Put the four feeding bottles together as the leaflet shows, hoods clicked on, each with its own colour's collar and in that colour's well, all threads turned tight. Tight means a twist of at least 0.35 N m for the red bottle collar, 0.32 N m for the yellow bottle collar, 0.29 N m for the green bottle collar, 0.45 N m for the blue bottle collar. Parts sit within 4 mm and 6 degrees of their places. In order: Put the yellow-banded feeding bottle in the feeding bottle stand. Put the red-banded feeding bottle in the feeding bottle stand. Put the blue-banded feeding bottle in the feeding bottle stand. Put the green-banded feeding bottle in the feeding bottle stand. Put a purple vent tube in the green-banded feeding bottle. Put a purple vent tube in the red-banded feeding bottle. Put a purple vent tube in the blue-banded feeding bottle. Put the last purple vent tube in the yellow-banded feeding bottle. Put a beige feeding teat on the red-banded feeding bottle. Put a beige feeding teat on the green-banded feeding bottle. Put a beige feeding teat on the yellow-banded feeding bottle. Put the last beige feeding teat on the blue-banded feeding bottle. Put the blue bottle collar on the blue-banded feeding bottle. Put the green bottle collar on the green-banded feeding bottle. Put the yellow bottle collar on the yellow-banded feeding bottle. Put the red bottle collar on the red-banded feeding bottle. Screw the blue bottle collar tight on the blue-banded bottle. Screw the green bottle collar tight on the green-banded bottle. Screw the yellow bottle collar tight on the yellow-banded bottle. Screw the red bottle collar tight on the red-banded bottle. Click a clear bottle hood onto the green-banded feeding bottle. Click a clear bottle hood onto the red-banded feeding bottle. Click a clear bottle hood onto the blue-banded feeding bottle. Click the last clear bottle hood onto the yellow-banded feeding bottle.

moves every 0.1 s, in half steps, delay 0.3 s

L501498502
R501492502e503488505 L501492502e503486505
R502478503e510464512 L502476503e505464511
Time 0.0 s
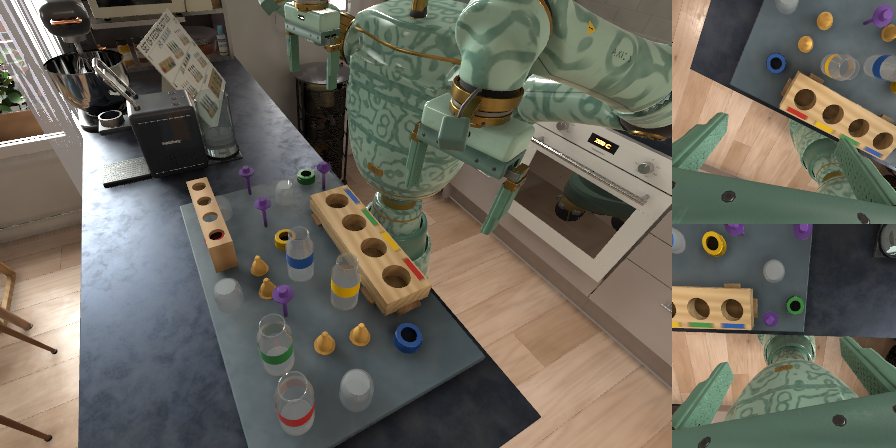C544 R488574432500600499432501573110e444535487 L538577336499600500433499574110e604547354

R503462505498500501500e516446518 L502460503498500501500e504446514
R502456503e515442516 L504456502e504442514
R500464500e512454511 L502466499500500500500e502452511
R498482497e509474506 L499482498e499468506
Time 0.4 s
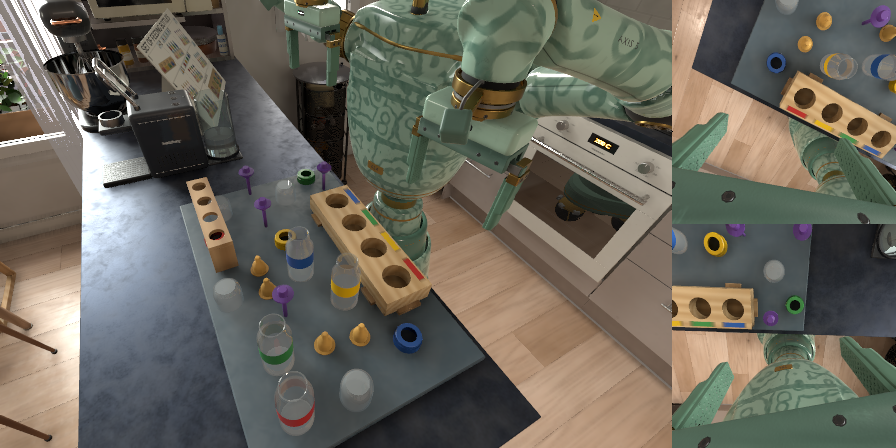C544 R488571432500600499432501573110e445532488 L538574337499600500433499574110e604544355

R496496498502500499500 L496498498
hold
hold
hold
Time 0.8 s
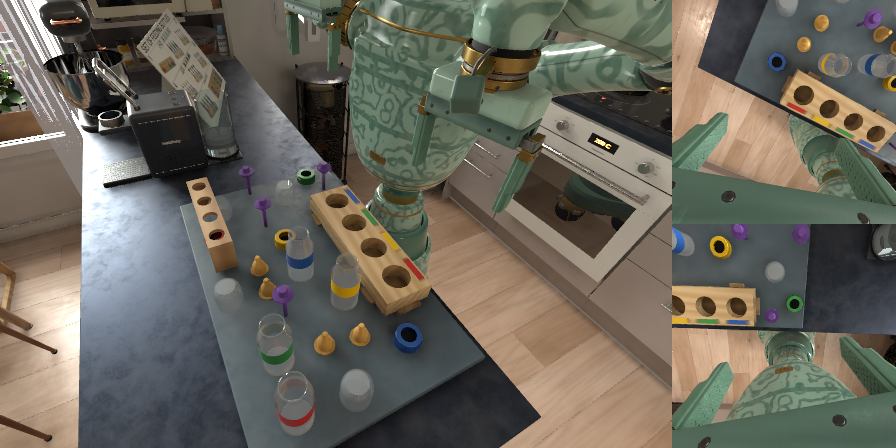C544 R488565432500600499432501573110e448522491 L538568337499600500433499574110e605534357

hold
B500502499
B500508496
B499516492
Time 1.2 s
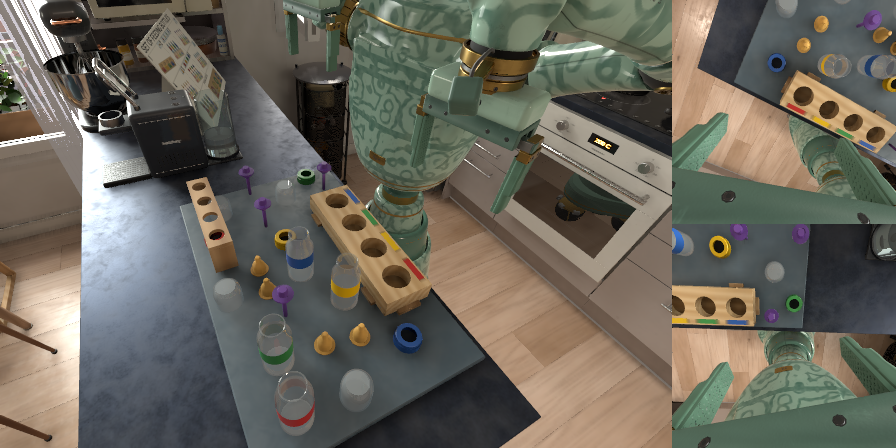C544 R488565432500600499432501573110e448522491 L538568336499600500433499574110e604534357

B499523488
B499530485
B500537482
R502500499 B500542479
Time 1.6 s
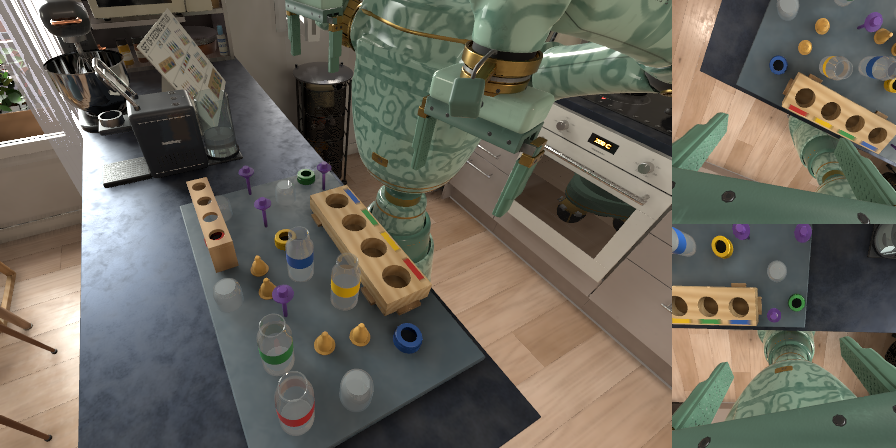C544 R490565430500600499433501574110e450522490 L538568334499600500434500575110e605534354

B499546477
B499550475
B499553474
B499554474
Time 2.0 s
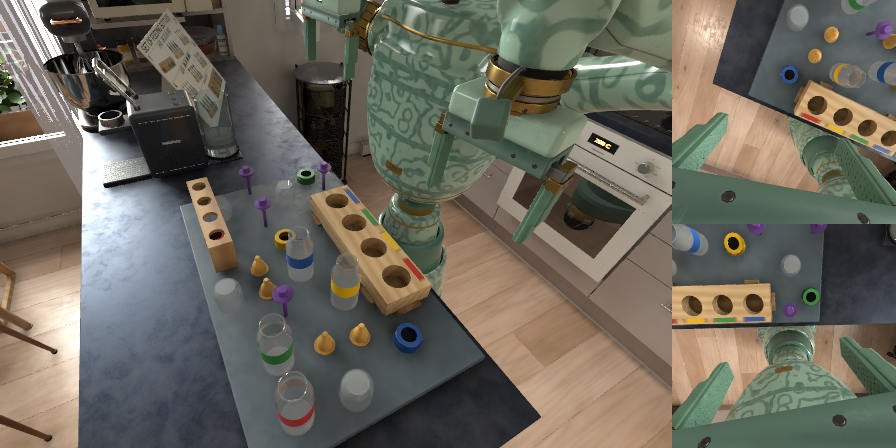C544 R498565422500600499437501578110e461522485 L541568323499600500438499578110e609534342

B499554473
B500553474
L501498501 B500550475
B499547477
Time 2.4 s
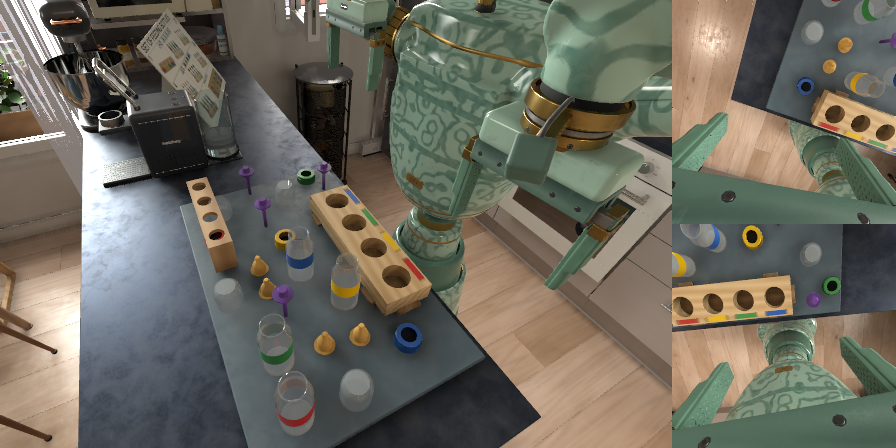C544 R509565411500600499443501582110e476522476 L544568309499600500444499583110e613534323

B499542479
B499537482
B499531485
B499524488
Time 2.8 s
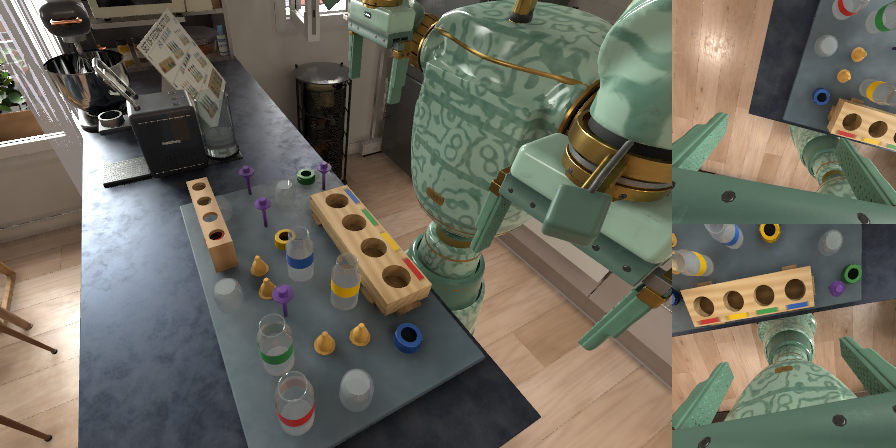C544 R518565399500600499449501586110e490522467 L546568295499600500450499587110e615534304

B500516492
B500509496
hold
hold
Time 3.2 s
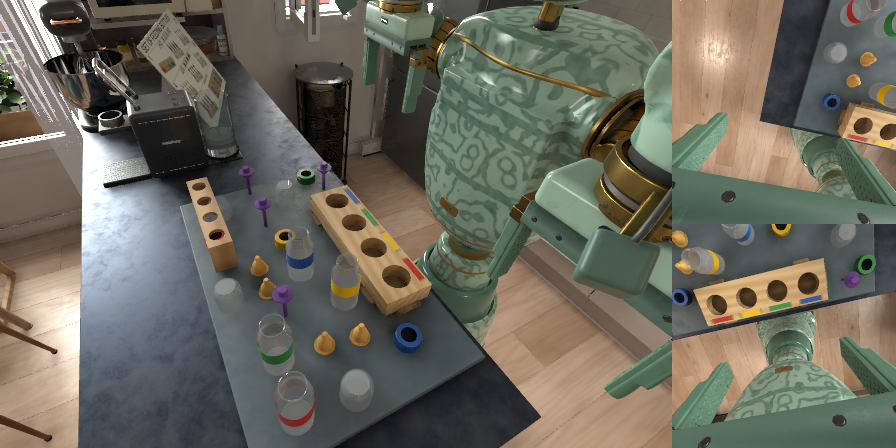C544 R523565393500600499453500588110e498522460 L547568287499600500454499589110e616534292

hold
hold
hold
E490499
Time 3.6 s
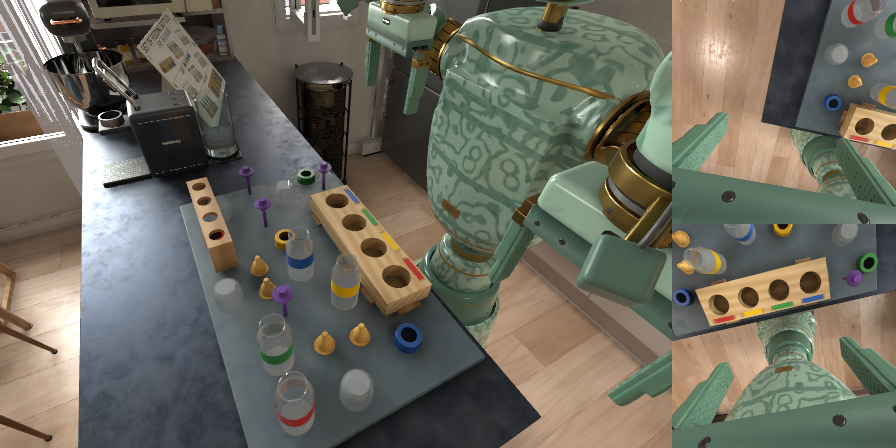C544 R523565392500600499453501588110e500522459 L547568287499600500454499589110e616534289

E466495
E432490
E399485
E375482
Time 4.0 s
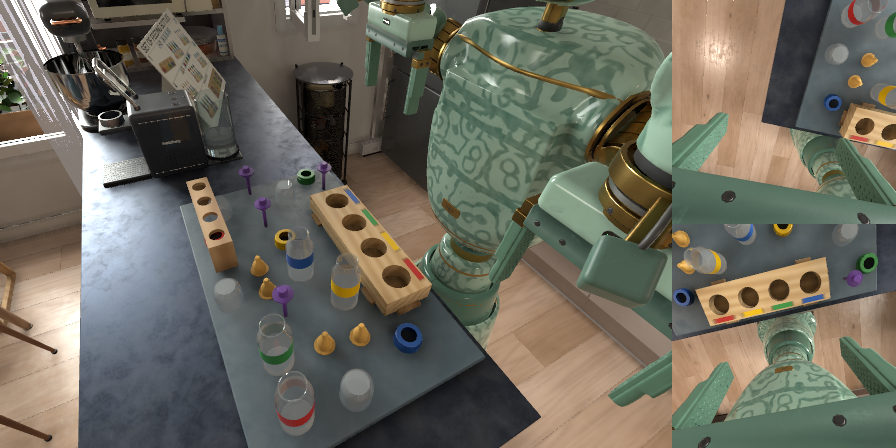C544 R523565392500600499453501588110e500522459 L547568287499600500454499589110e617534290

E366481
E374482
E399485
E435491
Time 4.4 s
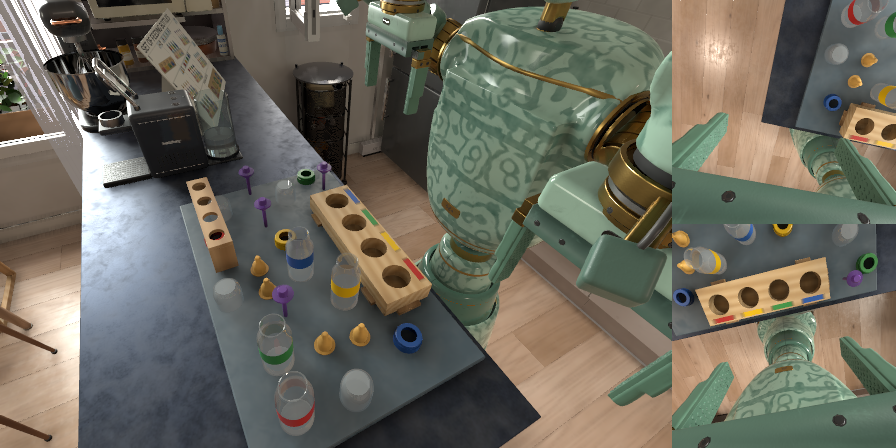C544 R523565392500600499453501588110e500522459 L547568287499600500454499589110e616534290

hold
hold
hold
hold
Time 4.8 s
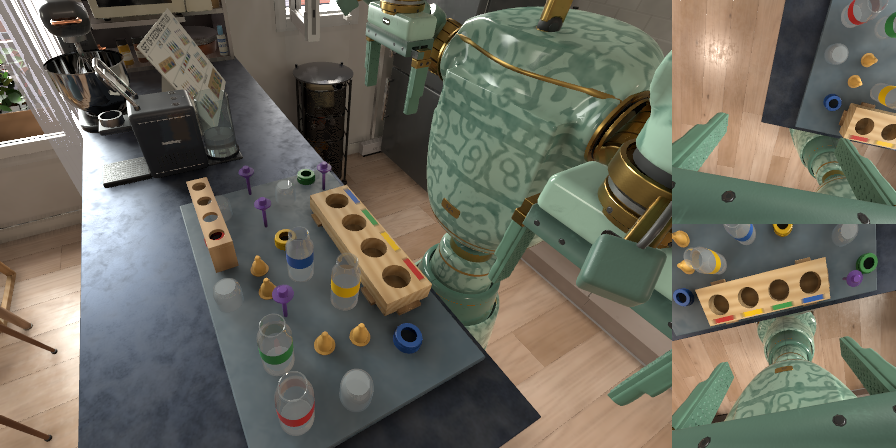C544 R523565392500600499453501588110e500522459 L547568287499600500454499589110e616534290

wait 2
E502500
E517503
E545509
E579515
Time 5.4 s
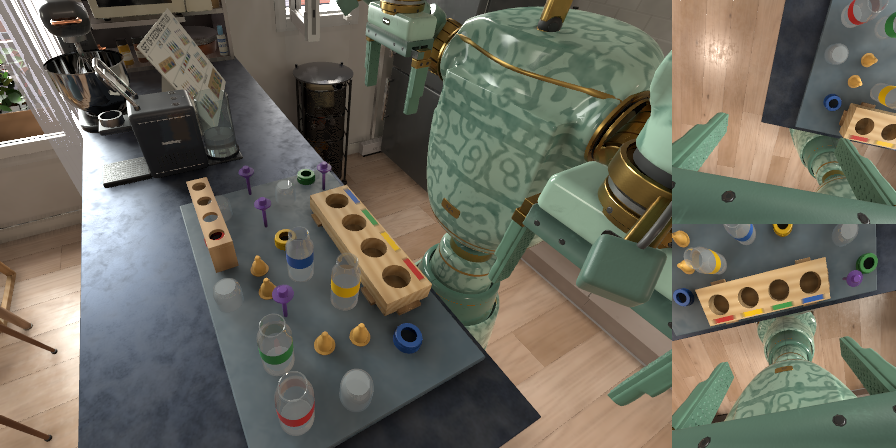C544 R523565392500600499453501588110e500522459 L547568287499600500454499589110e616534290

E604520
E610522
E596519
E564513
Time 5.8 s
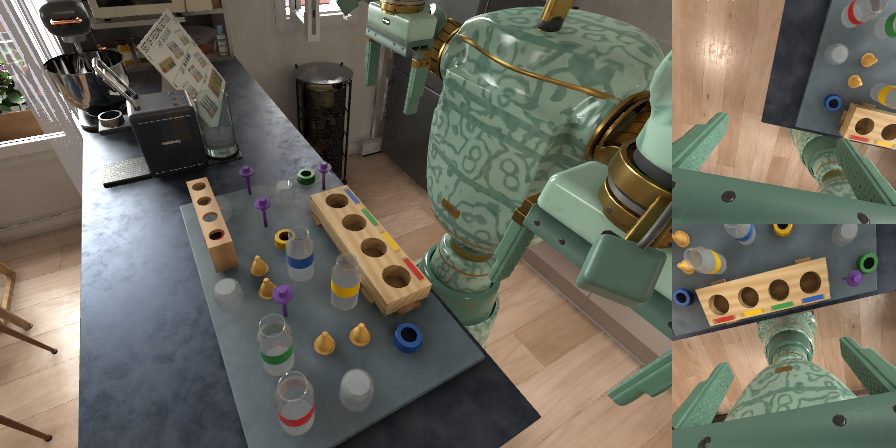C544 R523565392500600499453501588110e500522459 L547568287499600500454499589110e616534290

hold
hold
hold
hold
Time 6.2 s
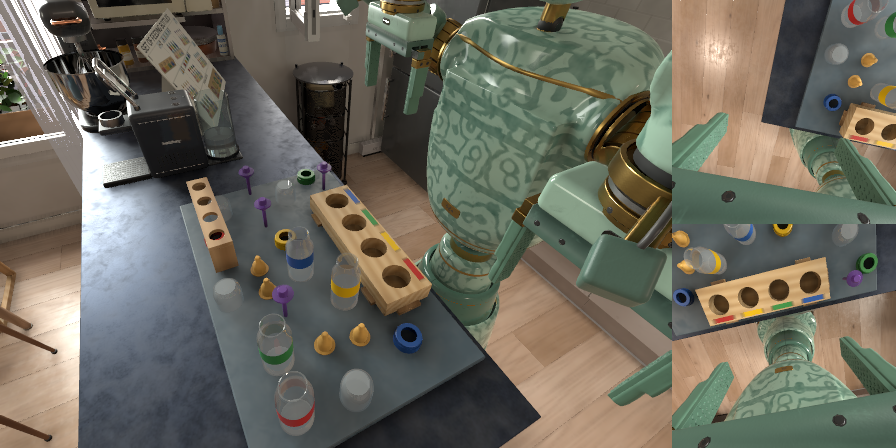C544 R523565392500600499453501588110e500522459 L547568287499600500454499589110e616534290

hold
hold
R493508478 L476506503499500502500
R486522457 L448518504498500504500
R478544434 L423540505497500505500
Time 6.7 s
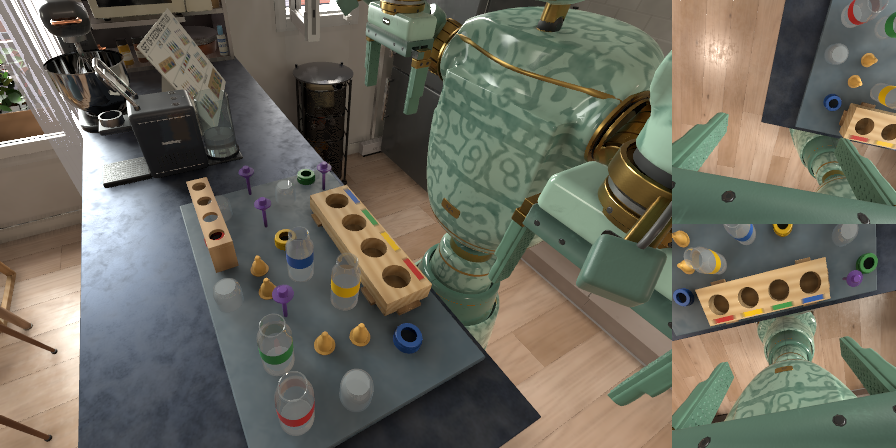C544 R523565392500600499453501588110e500522459 L547568287499600500454499589110e616534290

R472562424500500500460 L410556505496500507460
R472572420499500502460 L404564506495500509460
R475574419499500502460 L404566506495502509460
R476574420497500501479 L406568507494502511476
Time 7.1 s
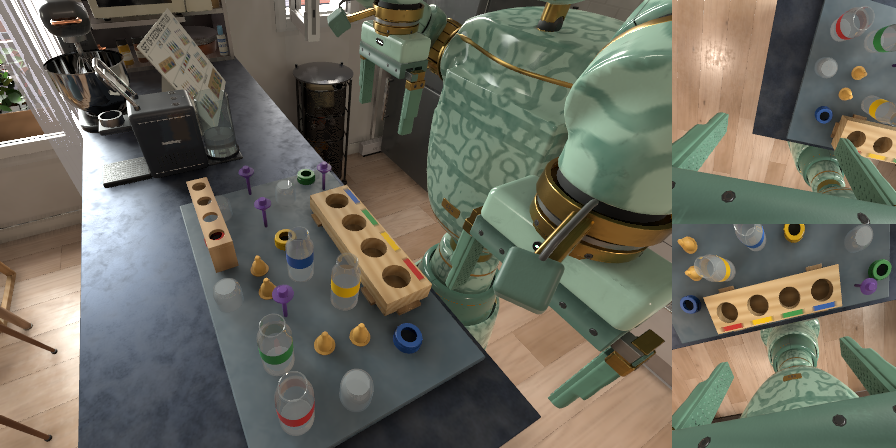C544 R520571382500600500453500588110e500524452 L535574287497600499454499589110e609534290

R475574419 L405568509494500511500
R474574421 L405568509495500509500
R474574421 L404568506495500509500
R475572423498500504500 L407568505493500510500
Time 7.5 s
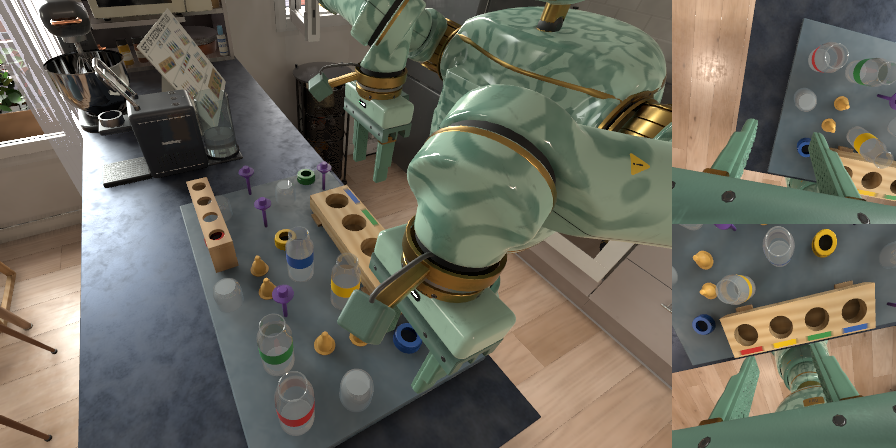C544 R514586365501600500453500589054e500533437 L515587289491600496454499589054e594540291

R476570429 L416566506493500510500
R483560446 L435558507
R489548465 L457546505497502505500
R495526484 L478524502
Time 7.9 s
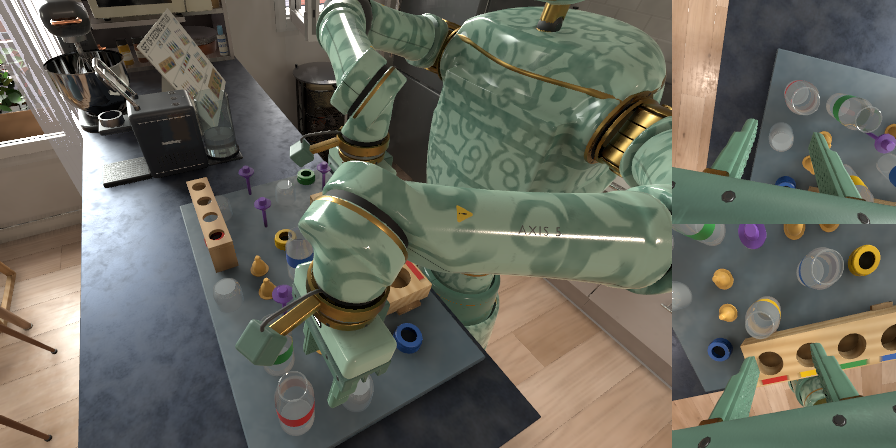C544 R509602349500600500454500589054e504543422 L496602290486599493454500589054e577548297

L494508503
hold
hold
hold
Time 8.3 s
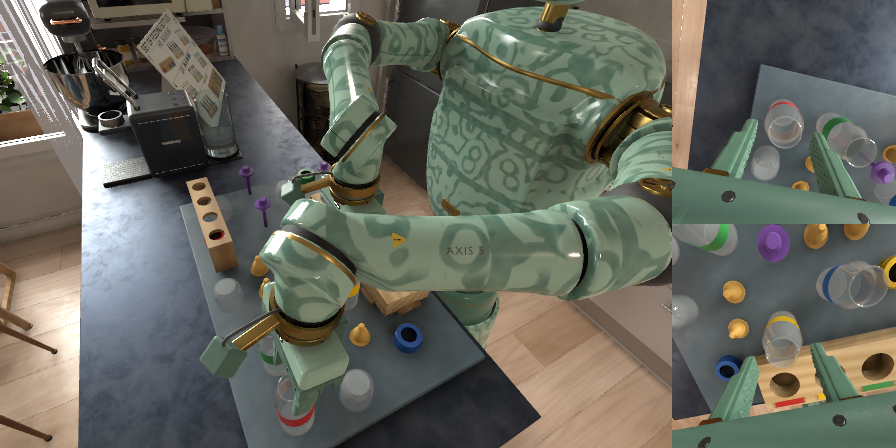C544 R507610342500600500454500589054e509551414 L488610291484598492455500589054e569555302

hold
R504518497498500499500 L501518503502500501500
R505536498499500497500 L502534505
R503540499 L503538504502498501500
R501528498 L502526501
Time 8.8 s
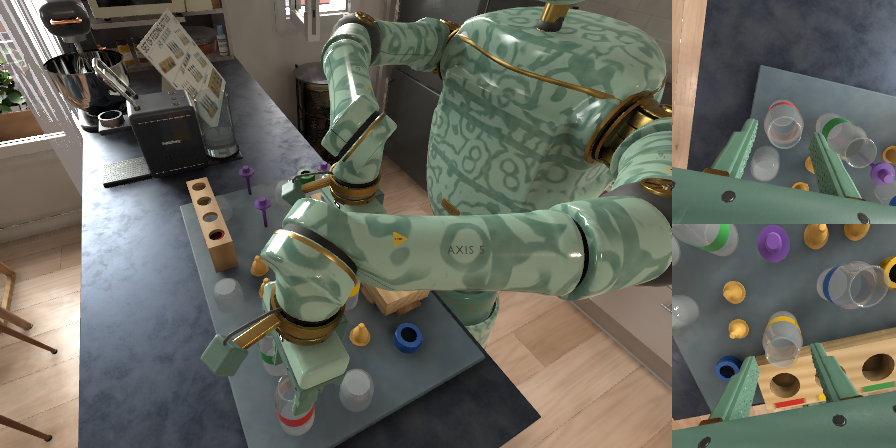C544 R507610342500600499454500589054e508551414 L488610291484598492455500589054e569555302

R502514501 L502516501
R502506501
hold
L500500500
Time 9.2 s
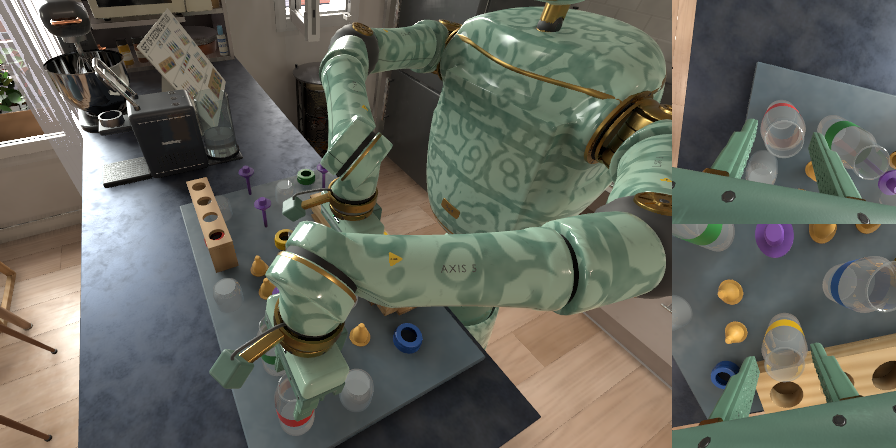C544 R507617342501600499454501589054e508555414 L488616291483598493454499589054e569558301

hold
R502498501500500500471 L501500503499500502471
L501498503
hold
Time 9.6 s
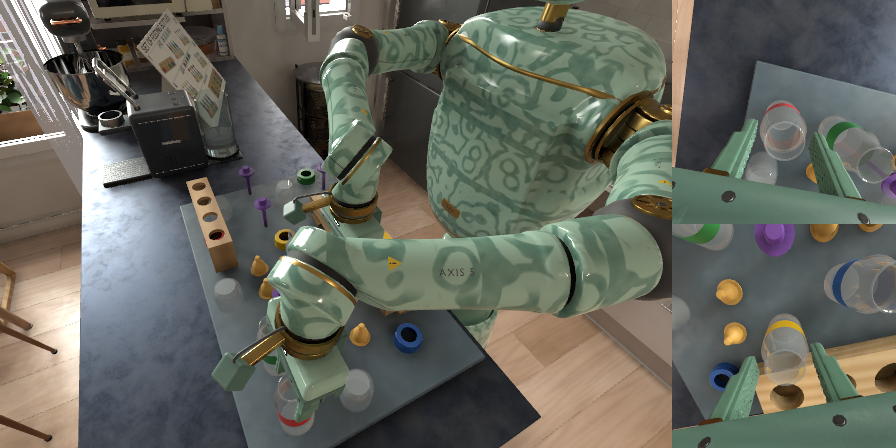C544 R507618342501600499454501589054e508556414 L488617291483598493454499589054e569559301

hold
hold
hold
hold
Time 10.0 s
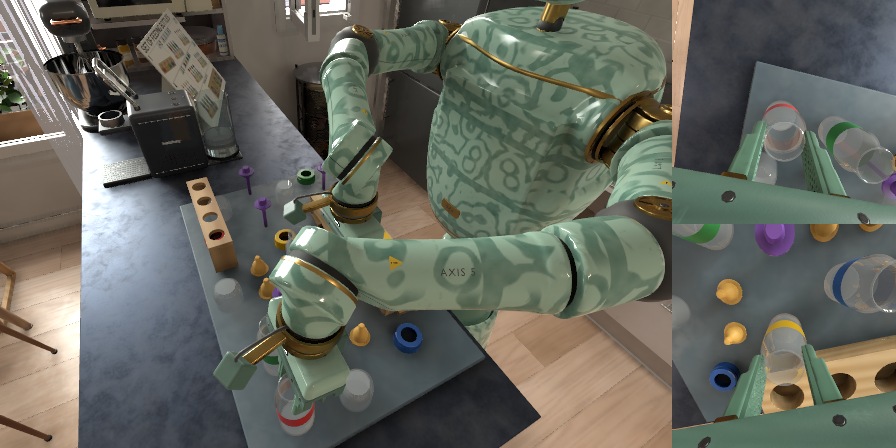C544 R507618342501600499454501589037e508556414 L488618291482598492454499589036e570559300

hold
R501498503 L502496501
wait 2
R502498501
hold
R502494501
R502474501
R503448504
R511426517
